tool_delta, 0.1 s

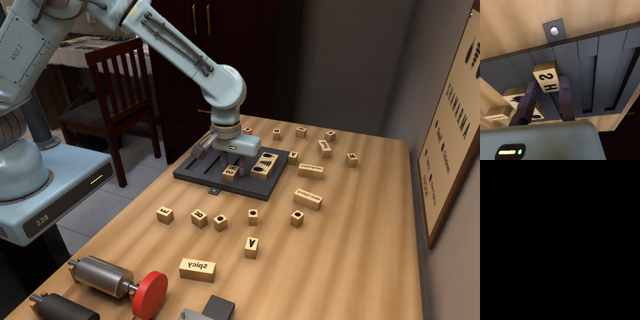R -35 411 621, 0 100 1, -92 -1 38, 34. Base. Camera 449, -1 54 84, 100 1 0

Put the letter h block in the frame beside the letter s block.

R500501497500500500508 B500500500
